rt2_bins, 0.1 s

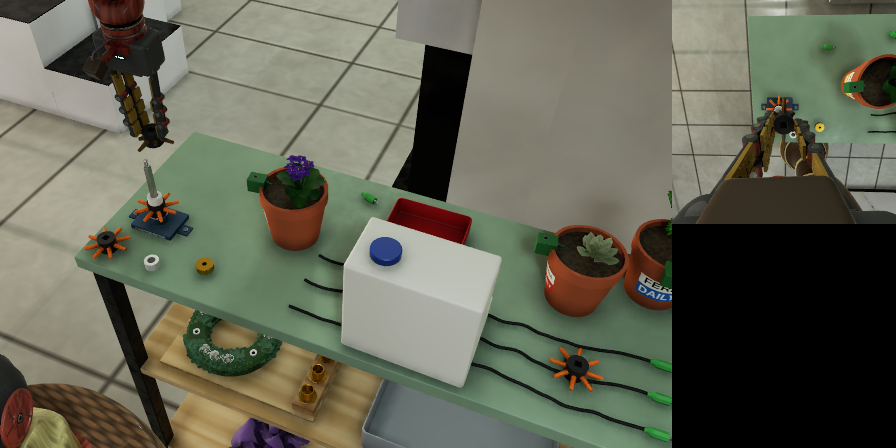R 583 266 241, 7 3 -100, 16 -99 -2, 32. Base. Camera -65 -453 914, 62 34 -70, 49 -87 1

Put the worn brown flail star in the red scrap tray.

0 133 116 133 132 116 126 202 128 128 128
